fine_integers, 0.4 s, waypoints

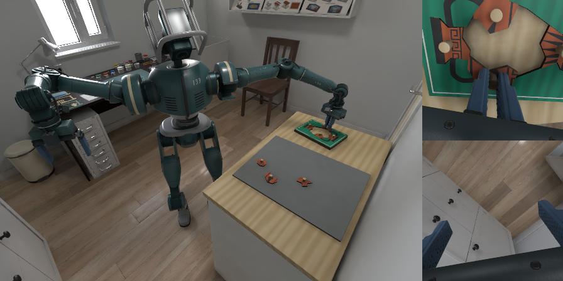R 347 -433 287, 0 0 -100, 0 100 0, 110. L 196 763 54, 0 0 -100, -98 -20 0, 11. Base. Camera 978 -73 732, -77 16 -61, 25 97 -5
34680,-43339,28665,2,31412,9,11000,19620,76272,5359,24340,-19791,13,1142,0,0,0

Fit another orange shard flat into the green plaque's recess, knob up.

34691,-43335,28663,2,31415,2,11000,19679,76304,4217,24357,-19766,17,17,7,-1,2
